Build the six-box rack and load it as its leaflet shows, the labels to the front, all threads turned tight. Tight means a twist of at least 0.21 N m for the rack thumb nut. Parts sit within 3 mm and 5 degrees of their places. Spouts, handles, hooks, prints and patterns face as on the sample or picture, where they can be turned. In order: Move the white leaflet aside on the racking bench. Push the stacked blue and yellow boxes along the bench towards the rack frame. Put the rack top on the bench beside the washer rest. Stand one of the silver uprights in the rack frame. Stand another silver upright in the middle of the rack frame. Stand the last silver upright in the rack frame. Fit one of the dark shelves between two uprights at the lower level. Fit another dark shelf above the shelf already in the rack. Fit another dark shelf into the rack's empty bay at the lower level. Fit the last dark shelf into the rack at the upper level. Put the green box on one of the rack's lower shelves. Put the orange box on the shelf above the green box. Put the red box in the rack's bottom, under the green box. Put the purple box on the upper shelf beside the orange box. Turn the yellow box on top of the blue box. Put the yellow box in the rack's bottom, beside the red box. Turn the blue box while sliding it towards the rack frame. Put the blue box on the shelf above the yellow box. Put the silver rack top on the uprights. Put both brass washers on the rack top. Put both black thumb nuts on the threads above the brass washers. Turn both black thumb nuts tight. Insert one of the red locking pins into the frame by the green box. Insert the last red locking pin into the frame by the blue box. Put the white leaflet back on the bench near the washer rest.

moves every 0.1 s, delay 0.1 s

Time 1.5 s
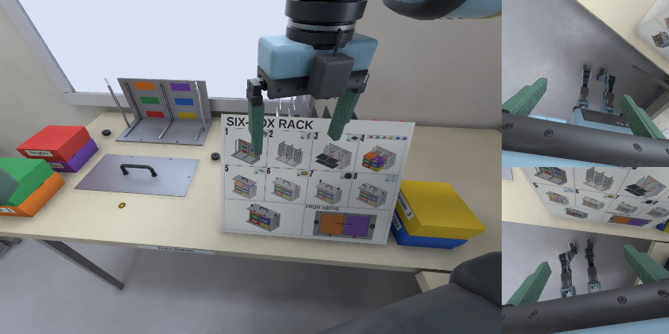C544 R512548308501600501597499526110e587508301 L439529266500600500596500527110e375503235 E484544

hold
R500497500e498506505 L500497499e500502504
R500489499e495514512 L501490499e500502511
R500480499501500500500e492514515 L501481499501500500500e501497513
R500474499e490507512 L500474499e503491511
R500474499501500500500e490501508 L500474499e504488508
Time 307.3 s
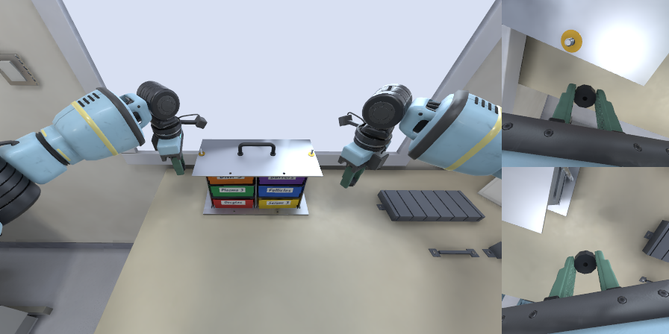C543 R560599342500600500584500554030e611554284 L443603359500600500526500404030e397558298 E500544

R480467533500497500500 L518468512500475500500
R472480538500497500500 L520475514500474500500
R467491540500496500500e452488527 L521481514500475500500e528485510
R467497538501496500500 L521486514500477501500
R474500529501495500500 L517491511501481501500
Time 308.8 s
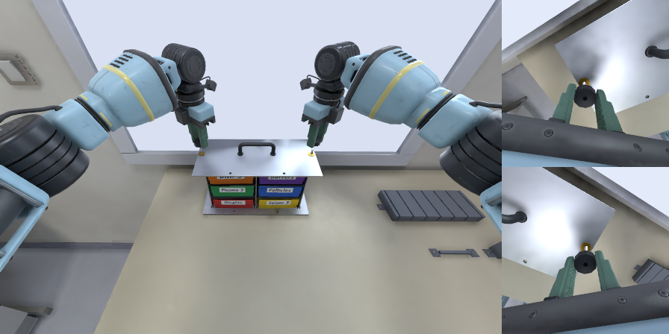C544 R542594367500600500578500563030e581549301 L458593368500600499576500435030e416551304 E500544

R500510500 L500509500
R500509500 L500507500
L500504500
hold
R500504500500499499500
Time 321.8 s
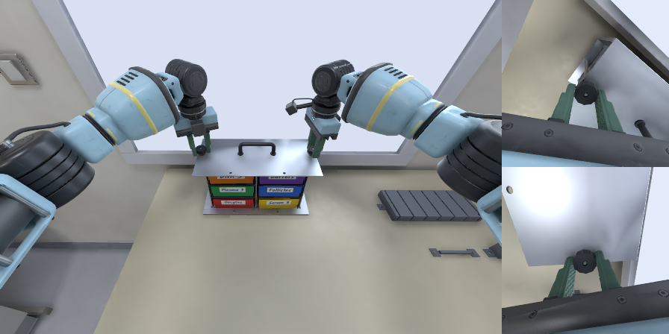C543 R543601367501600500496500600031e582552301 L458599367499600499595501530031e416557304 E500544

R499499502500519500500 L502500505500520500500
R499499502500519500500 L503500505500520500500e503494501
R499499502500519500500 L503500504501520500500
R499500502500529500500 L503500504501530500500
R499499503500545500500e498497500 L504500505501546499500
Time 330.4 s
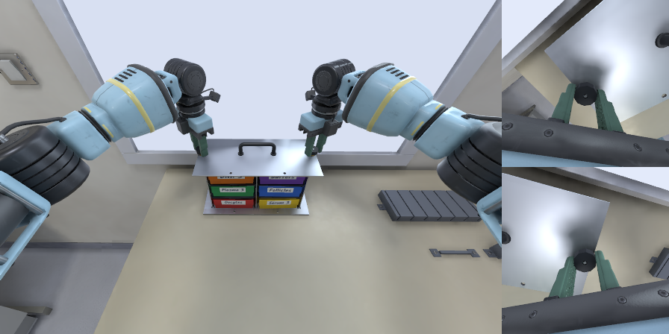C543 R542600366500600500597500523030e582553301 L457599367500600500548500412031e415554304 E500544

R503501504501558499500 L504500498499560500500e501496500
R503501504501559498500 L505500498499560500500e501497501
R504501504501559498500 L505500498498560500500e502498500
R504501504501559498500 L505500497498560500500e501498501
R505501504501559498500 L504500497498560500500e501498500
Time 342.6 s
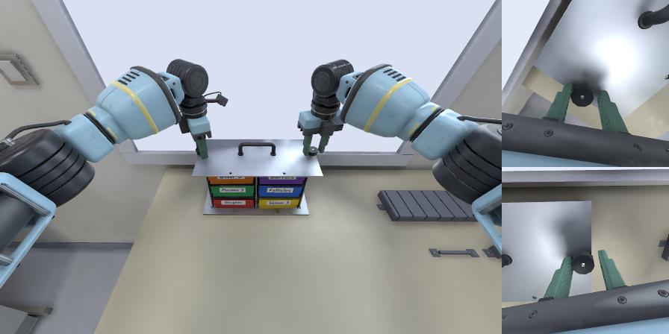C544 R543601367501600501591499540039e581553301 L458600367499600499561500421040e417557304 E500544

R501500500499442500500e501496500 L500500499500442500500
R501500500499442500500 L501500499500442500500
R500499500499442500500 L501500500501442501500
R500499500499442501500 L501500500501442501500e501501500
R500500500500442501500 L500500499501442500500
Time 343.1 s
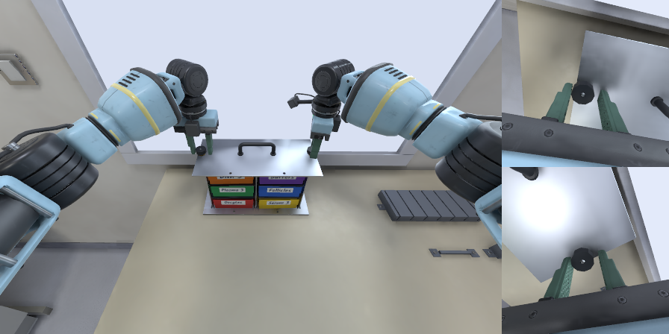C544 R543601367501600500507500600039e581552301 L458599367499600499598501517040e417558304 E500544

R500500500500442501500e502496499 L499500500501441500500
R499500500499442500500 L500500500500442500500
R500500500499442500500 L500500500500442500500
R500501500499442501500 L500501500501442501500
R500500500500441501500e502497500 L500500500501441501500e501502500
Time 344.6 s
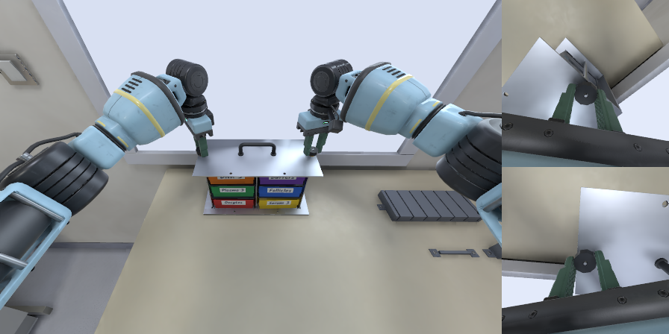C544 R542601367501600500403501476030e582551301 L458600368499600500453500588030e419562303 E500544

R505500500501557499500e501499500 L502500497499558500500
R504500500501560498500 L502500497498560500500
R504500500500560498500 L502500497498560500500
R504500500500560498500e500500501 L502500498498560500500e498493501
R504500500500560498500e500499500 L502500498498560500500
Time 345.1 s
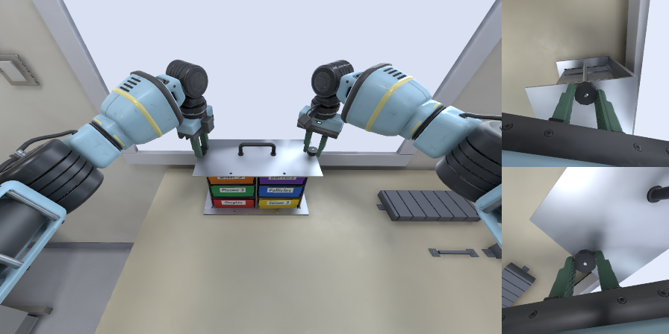C544 R542601367500600500430500572030e582552301 L458600367500600501553500585030e417560304 E500544

R504500500500560498500 L502500499498559500500
R504500501500560498500 L503500499498560501500
R503500501500560498500e499500500 L503500499498560501500
R503500501500560498500 L503500499498560500500
R503500501500560499500 L504500500499560500500
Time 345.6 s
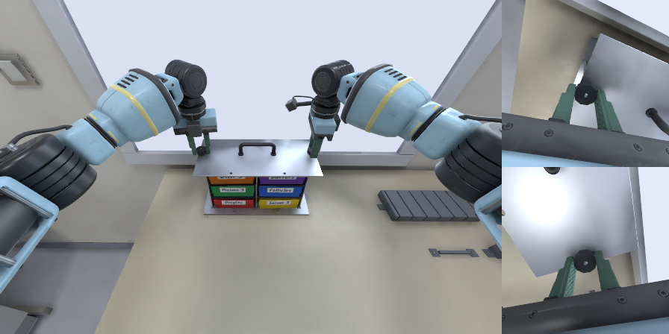C543 R543601367500600500531500595030e582552301 L458600367500600500600500493030e416558304 E500544

R503500502501560499500 L504500500499560500500
R504500502501560499500e499499500 L505500499499560500500e501493501
R504500502501560498500e499498500 L505500499499560500500
R504500502501560498500e499499500 L506500499498560500500
R504500502501561498500e499501500 L506500499498561500500
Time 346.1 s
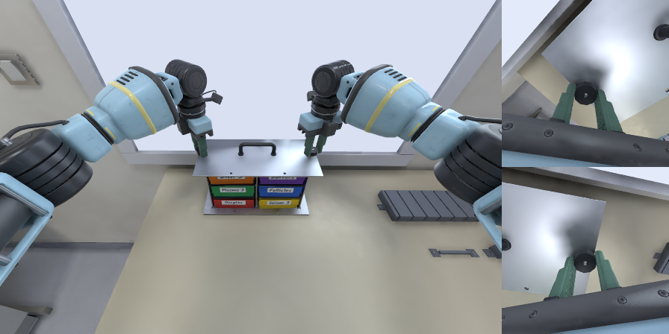C544 R543601367500600499599500516030e582553301 L457600367499600500541501409030e416556304 E500544

R504500502501561498500e500501500 L506500498498561499500
R505500502501560498500e500502500 L506500498498560499500
R505500502501560497500e499501500 L506500497497560499500
R505500502501560497500e498501500 L506500497497561500500
R505500502501560497500e498501501 L506500496497561500500
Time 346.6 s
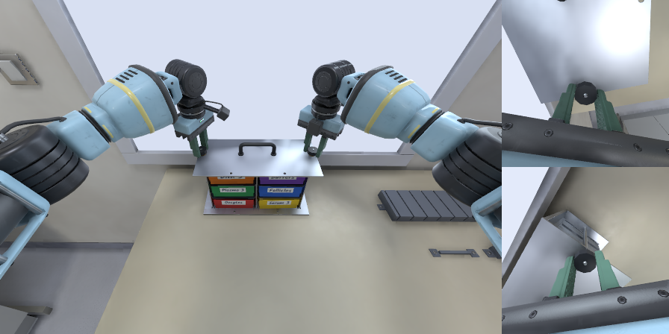C544 R542601367499600500560500420030e582555301 L457600368499600501438500422030e415554304 E500544

R506500502500560497500e497501501 L506500496497560500500
R506500502500561497500e497502501 L505500496497560500500
R506500501500561498500e498502500 L505500496497560501500
R506500501500556498500e498501500 L504500495497556501500
R506500501500536498500 L504500495498536501500
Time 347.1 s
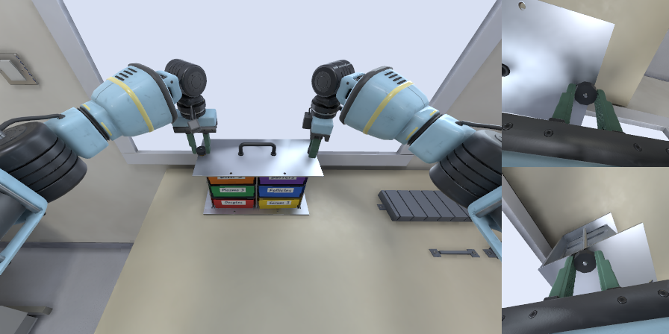C544 R542601367500600500457500410030e581556301 L458600368500600501402500518030e416553304 E500544

L503500496498515501500
R506500501500504498500
hold
hold
R501500500500500500500 L501500500500500500500
hold
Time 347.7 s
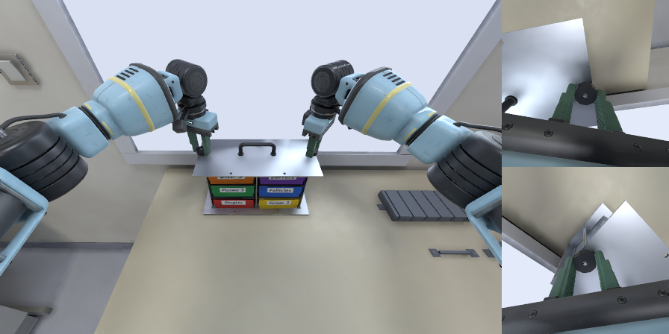C544 R542601367500600500439500420030e581556301 L458600368500600500408500538030e416553304 E500544

hold
hold
R500500500500500500500 L500500500500500500500
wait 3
R500500500500500500510 L500500500500500500510
hold
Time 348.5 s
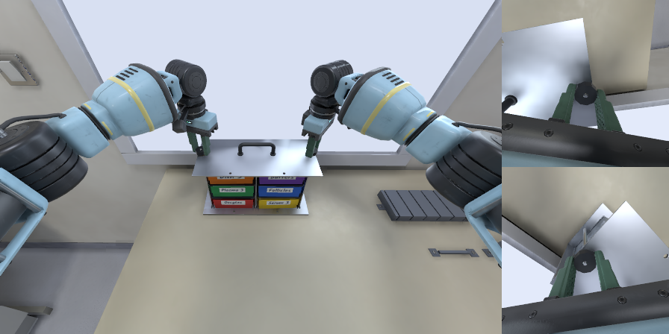C544 R542601367500600500440500420030e580556301 L457600368500600500407500538031e415553304 E500544

hold
hold
hold
R502500500500488499500 L501500499499488500500
R504500501500467499500 L503500497499467501500
R504500501500453500500 L503500496500452501500
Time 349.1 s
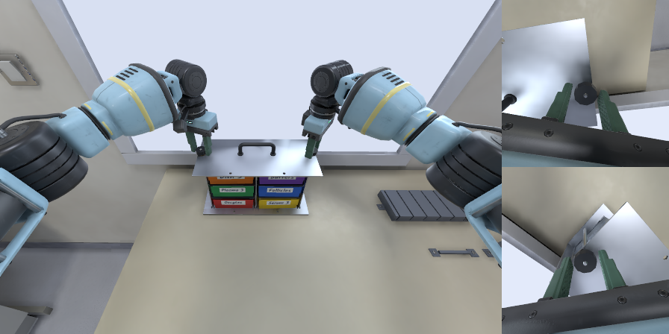C544 R542601367501600500452501413040e580556301 L458600368500600499403500525040e416553304 E500544

R503500500499449500500 L501500498501448500500
R501500499499448500500e501495500 L500500500501448500500e499500500
R499500500499447500500 L500500500500447500500
R500499501500447501500 L500500500500447501500
R500500500499447501500 L500501500500448501500
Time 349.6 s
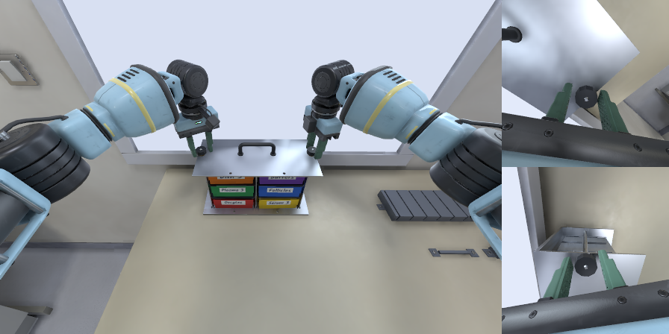C544 R543601368501600500544500410040e581555301 L458600367500600499425499434040e416555304 E500544

R500500500499448500500 L500500500501448500500
R499500500499448500500e500495500 L500499500501447500500e499500500
R500500500499448500500 L499500500500447500500
R501500500500448501500 L500500500500448501500
R500500500499447501500 L501501500500448501500
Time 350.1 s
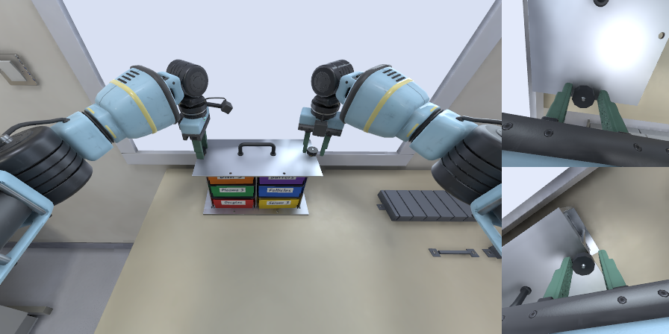C544 R543601368501600500599499486040e581554301 L458600367500600499513499401040e417556304 E500544

R501500500499447500500 L501500500501447501500e500501500
R501500499499447500500e501496500 L499500499501447500500
R501500499499448500460 L499499499501448500460
R501499500500461500500 L500499500500461500500
R501500500500483500500 L503500499499483500500
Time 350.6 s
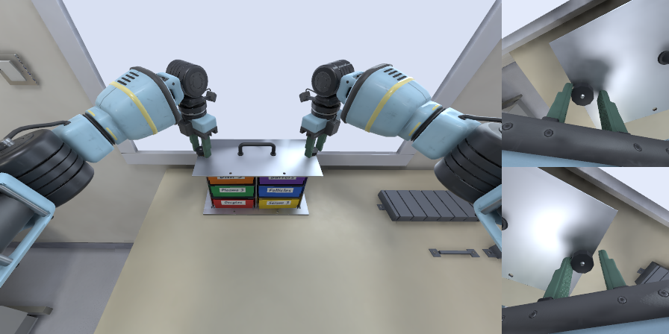C544 R542601367501600500567500574032e581553301 L457600367499600500589500454030e417557304 E500544

L504500498
hold
hold
hold
R504500501501514500500 L504500498499514500500
R504500501501535499500 L504500498499535500500
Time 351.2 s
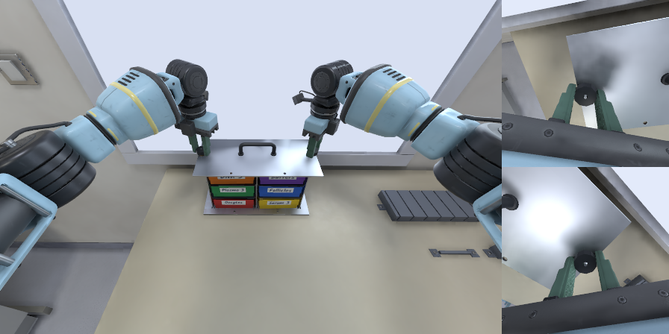C544 R542601367501600500567499575031e582553301 L458600367499600500589501455030e417557304 E500544

R504500501501549499500e500499500 L504500498499550500500
R504500501501553499500e500498500 L504500498499554500500
R504500501501554499500 L504500498498554500500
R505500501501555498500 L504500498498554500500
R505500501501555498500 L504500498498554500500
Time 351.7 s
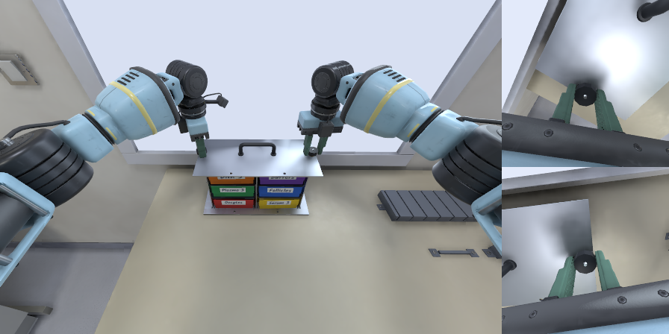C544 R542601367500600500600500490031e581554301 L457600368499600501517501401030e416556304 E500544

R505500501501554498500 L504500498498554500500e501495501
R505500501501554498500e499499500 L504500498498555500500e501494502
R505500501500554498500e499498501 L504500498497554500500e503496501
R505500501500554498500e498500501 L504500497497554500500e504497501
R505500501500554498500e498501501 L504500497497554500500
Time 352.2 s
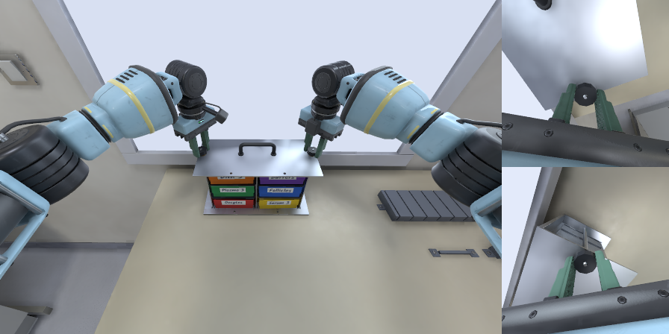C544 R542601367499600500548501412031e582555301 L458600368500600501427501431030e415554304 E500544

R505500501500555498500e498501501 L504500497498555501500
R505500501500555498500e498501501 L504500497498555501500
R505500501500545498500 L504500497498545501500
R505500501500531498500 L504500497498531501500
R505500501500522498500 L504500497498523501500
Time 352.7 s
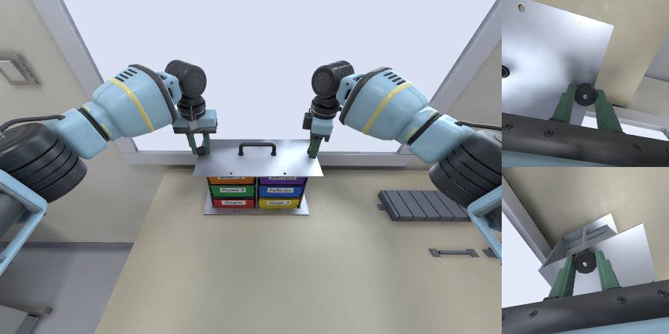C544 R542601367500600500468500405031e581556301 L458600368500600501400500506030e415554304 E500544

R505500501500520499500 L504500497498520501500
R505500501500520499500 L504500497498519501500
R505500501500519499500 L504500497499519501500
R505500501501515499500 L504500497499515501500
hold
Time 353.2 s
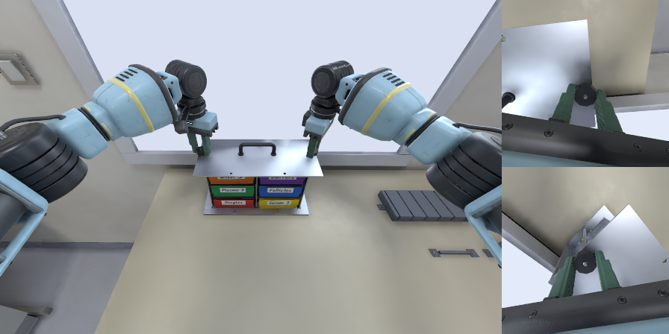C544 R542601367500600500441500419030e581557301 L458600368500600500407500536030e415554304 E500544

hold
R501500500500500500500 L501499500500500500500
hold
hold
hold
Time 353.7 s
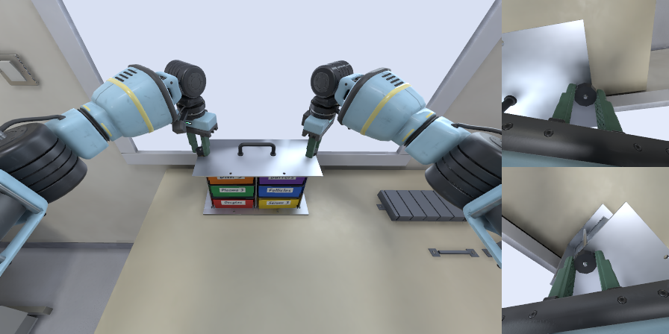C544 R542601367500600500440500420030e580557301 L457600368500600500407500537030e415554304 E500544

hold
R500500500 L500500500
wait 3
R500500500500500500510 L500500500500500500510
R500500500500500500509
hold
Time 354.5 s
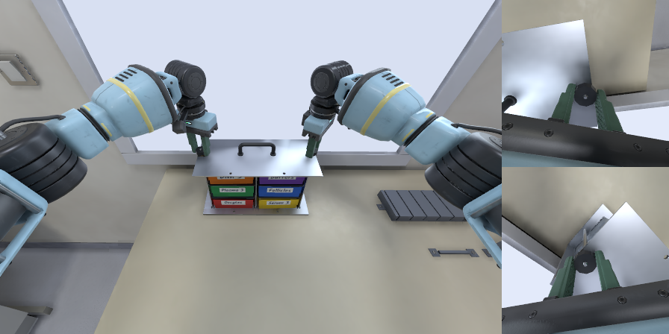C544 R542601367500600500440500420039e580557301 L457600368500600500407500537040e415554304 E500544

hold
R501500500500495499500 L501500499499495501500
R503500501500475499500 L503500499499475501500
R504501502500454500500 L504500499500455501500
R503501502500445501500 L502501499500445500500
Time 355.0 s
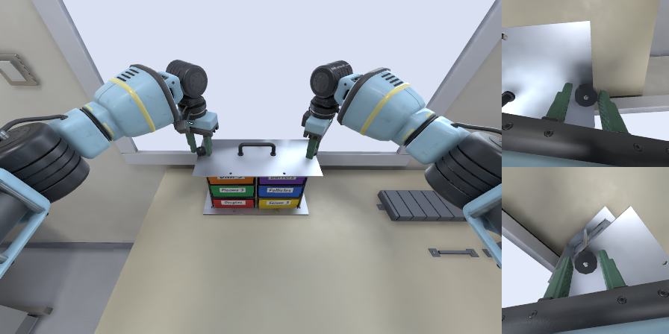C544 R543601367501600500463501407039e580557301 L458600367499600499401499512040e416554304 E500544

R500500500499445501500e502495500 L501501499500444500500e500501500
R499500500499444500500 L500500499501444501500
R500499500500444500500 L500499500501444501500
R500500500500444500500 L500501500500444501500
R501500500499444500500 L500501500500444501500
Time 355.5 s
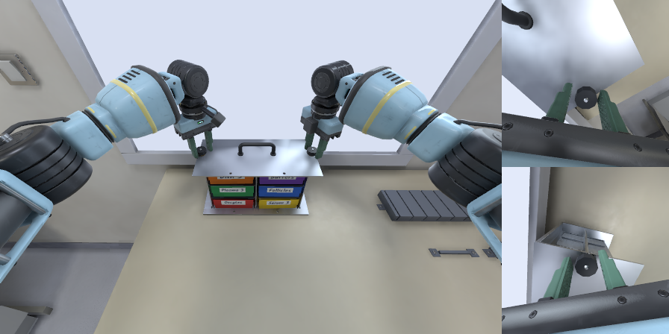C544 R543601368501600501561500421039e581555301 L458600367499600499440499420040e417556304 E500544

R500500500499444500500e500495500 L500500500501444500500e500500500
R499500500499444501500 L500500500501444501500
R500499500499444501500 L500499500501444501500
R500501499499451500461 L500501500500451500460
R500500500500472500500 L500500500500472500500
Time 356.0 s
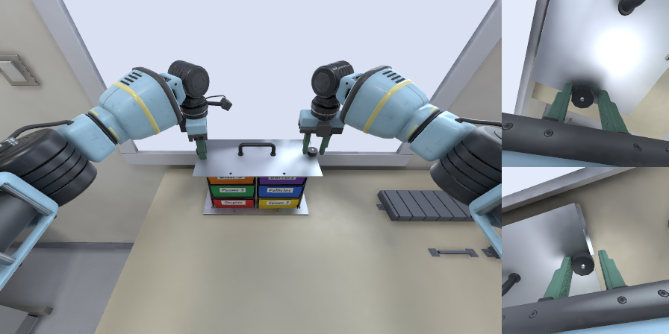C544 R543602368501600500599499512040e581554301 L458601367499600499537500407038e417557304 E500544

R502500499500491499500 L500500496499491501500
R505500499500499499500
hold
hold
R505500499500504499500 L501500496499503500500
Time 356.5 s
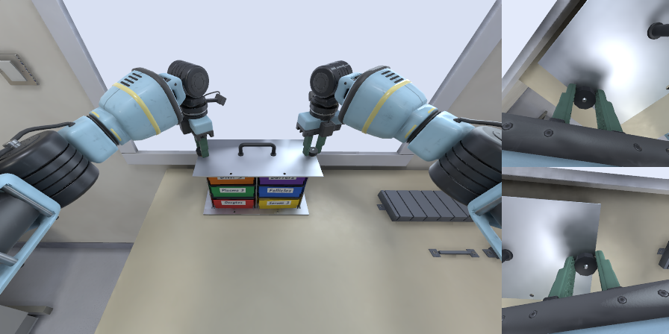C544 R542602368500600500596499529031e581554301 L458601368500600499552500415030e418557304 E500544

R505500499500515499500 L501500496499513500500
R505500499500525499500e502498500 L501500496499522500500
R505500499500529499500 L501500496499526500500
R505500499500530499500 L501500497499527500500e498496500
R504500499500530499500 L501500497499527500500
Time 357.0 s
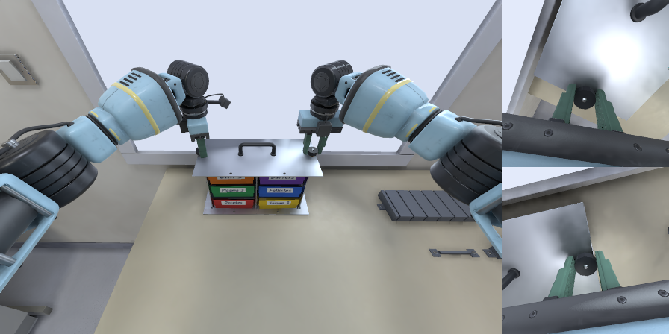C544 R542601368500600500600500490031e581554301 L458600367499600500520500402030e417556304 E500544

R504500499500527499500 L500500497499524500500
R504500499500516499500 L500500498499515500500
hold
hold
R503500497500514499500 L499500499499513500500
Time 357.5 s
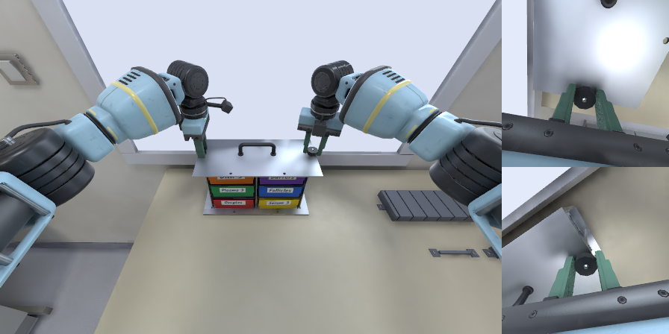C544 R542602368500600500595500468031e581554301 L458600367500600500499500400030e416556304 E500544

R502500496500526499500 L497500499499526500500
R502500496499531499500 L497499500499530500500
R502500496499530499500 L497499500500528500500
R501500496499519499500 L497499501500519500500
R501500497499508499500
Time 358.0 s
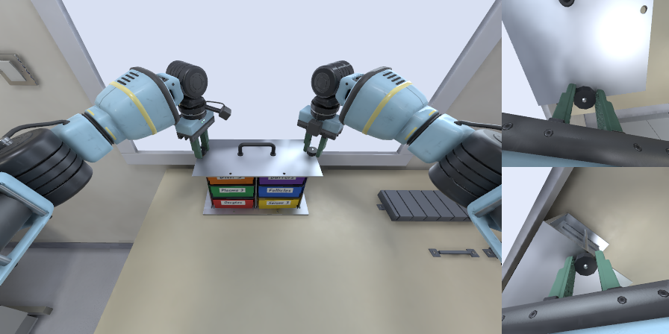C544 R542602367500600501573500432031e581556301 L458600367500600499458499409030e415556304 E500544

hold
hold
R500500500500500500500 L500500500500500500500
hold
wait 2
R500500500500500500511 L500500500500500500512
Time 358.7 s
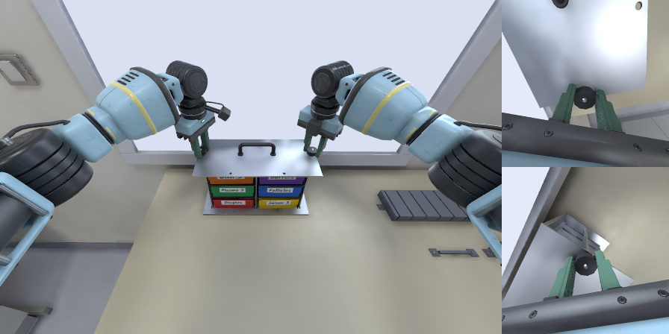C544 R542602368500600501573500431031e581556301 L458600367500600499457499410030e416556304 E500544

hold
hold
hold
R500496499500501500500 L499497500
R501486498499502499500 L499490501500501501500
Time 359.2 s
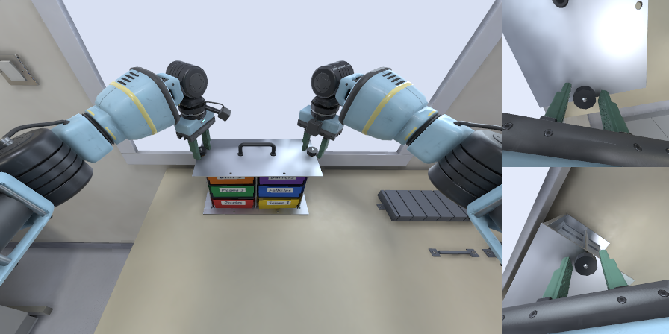C544 R542601367500600501572500431042e581556301 L458600367500600499457499410042e416556304 E500544

R506478496499501499492 L498483500500500500540
R517477492500497500500 L498481497501496499540
R530481487500494500500 L496485492501491498540
R540483484499492500500 L496491488502485497540
R545486482499490501500 L494496485502481497534
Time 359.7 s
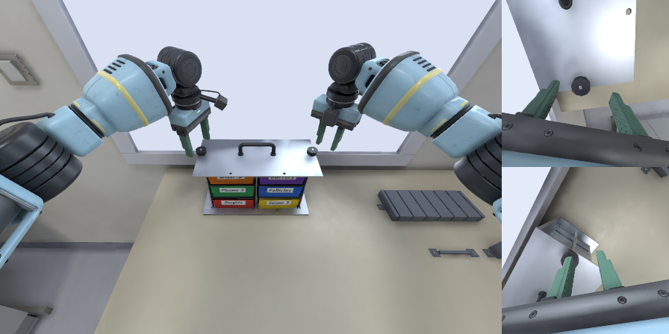C544 R554590362501600500577499436034e591552297 L456592364502600502468502405091e410554303 E500544

R547489480500490501500e541496479 L493499484502480496500
R547492480500490500500e539496477 L494499484503480496500
R548494481499490500500e535497476 L493499483503479496500
R548498480499490500500 L493499483502479496500
R548499480500490500500 L492498484502479495500e477503488
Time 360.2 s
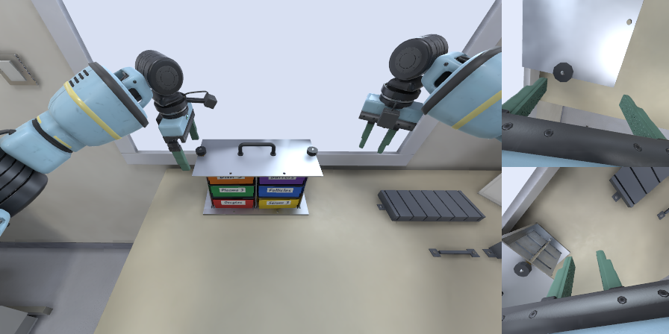C544 R580586351501600500587500452034e612550284 L452591355508599509507508401110e397558298 E500544

R547502480499489500500 L491499483502479495500
R547502481499489500500 L489498482502479496500
R547503481499490500500 L488500482502479496500
R548502481500490500500 L486498482503479496500
R547502480500490500500 L484498481502479496500
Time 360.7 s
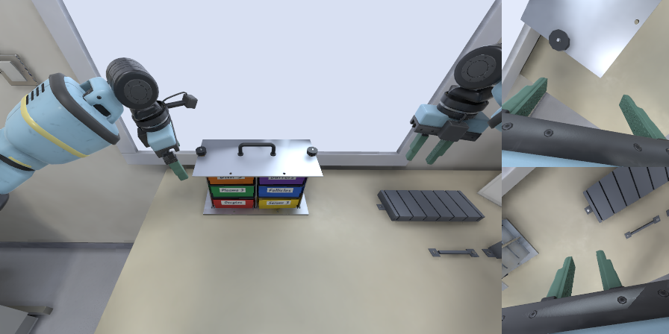C544 R606587340500600500595499470034e626551269 L446591346510598517546511412110e384561290 E500544

R547502480500490500500 L481498480502479496500
R547503481500490500500 L479498479502479496500
R548503481500490500500 L476497478502479496500
R548502481499490500500 L474497478503480496500
R547502481499490500500 L472497477503480496500
